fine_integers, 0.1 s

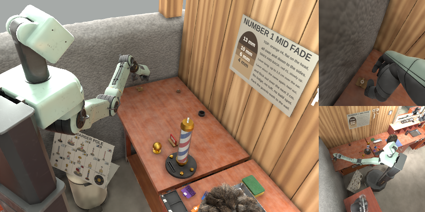R 870 235 863, 16 26 -95, 86 -52 0, 14, tips 22 33 129, 23 80 131, 8 52 89, -13 48 79. Base. Camera -323 -575 1836, 68 37 -64, 51 -86 5
87028,23548,86267,-25809,-14580,-4048,1445,2241,3262,12891,2298,7991,13060,805,5245,8924,-1323,4844,7947,0,0,0

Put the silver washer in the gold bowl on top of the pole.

87037,23555,84251,-25809,-14580,-4051,1453,2233,3255,12891,2316,8010,13009,754,5249,8944,-1371,4842,7965,8,5,4
